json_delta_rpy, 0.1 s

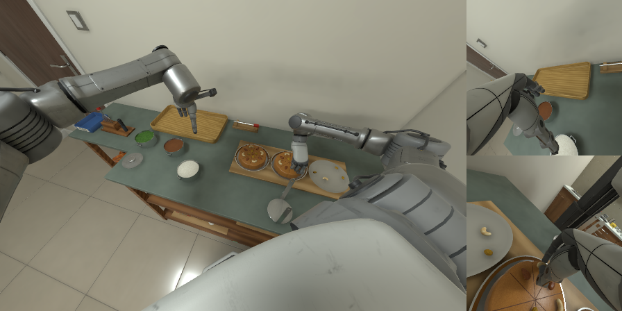R 363 -509 867, 0 0 -100, -86 51 0, 0, tips 18 40 122, 19 63 123, 7 48 68, -11 46 60. L 663 -121 1090, 0 0 -100, -100 0 0, 104, tips 9 10 133, 25 -112 135, 7 -113 135, -11 -113 131. Base. Camera 124 -38 1507, 56 -29 -78, -46 -89 0

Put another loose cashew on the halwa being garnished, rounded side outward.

{"right": {"position": {"x": 0.8, "y": 1.0, "z": -4.6}, "rotation": {"roll": -0.5, "pitch": 0.1, "yaw": 0.8}}}
